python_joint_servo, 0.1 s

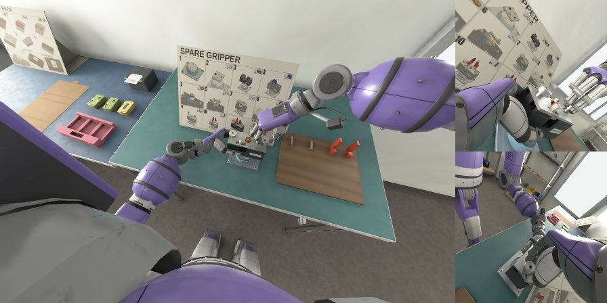R joints 94 39 -101 103 110 -51 -54, 376 -32 992, 0 -1 -100, -26 97 -1, 18, tips 15 31 124, 24 63 125, 6 64 124, -10 42 57. L joints 2 15 -5 96 97 -47 -6, 380 47 920, -3 -98 -19, -100 4 0, 50, tips 16 -14 124, 22 -79 126, 4 -79 125, -12 -79 122. Torso joints 524. Base. Head 15 61. Camera 85 17 1402, 47 13 -87, 26 -97 0
right.servo_j([1.637, 0.686, -1.758, 1.796, 1.927, -0.887, -0.935])
right.gripper.move(0.018)
right.move_thumb(0.015, 0.031, 0.124)
right.move_index(0.024, 0.063, 0.125)
right.move_middle(0.006, 0.064, 0.124)
right.move_ring(-0.010, 0.042, 0.057)
left.servo_j([0.035, 0.263, -0.096, 1.671, 1.687, -0.828, -0.098])
left.gripper.move(0.050)
left.move_thumb(0.016, -0.014, 0.124)
left.move_index(0.022, -0.079, 0.126)
left.move_middle(0.004, -0.079, 0.125)
left.move_ring(-0.012, -0.079, 0.122)
torso.move(0.524)
base.move(0.000, 0.000, 0.000)
head.move(0.262, 1.065)

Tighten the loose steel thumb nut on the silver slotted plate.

right.servo_j([1.731, 0.752, -1.895, 1.967, 1.613, -0.637, -0.335])
right.gripper.move(0.003)
right.move_thumb(0.016, 0.041, 0.121)
right.move_index(0.023, 0.059, 0.123)
right.move_middle(0.006, 0.061, 0.123)
right.move_ring(-0.010, 0.042, 0.056)
left.servo_j([0.037, 0.264, -0.098, 1.672, 1.682, -0.827, -0.094])
left.gripper.move(0.035)
left.move_thumb(0.016, -0.050, 0.114)
left.move_index(0.021, -0.057, 0.122)
left.move_middle(0.004, -0.068, 0.122)
left.move_ring(-0.012, -0.073, 0.121)
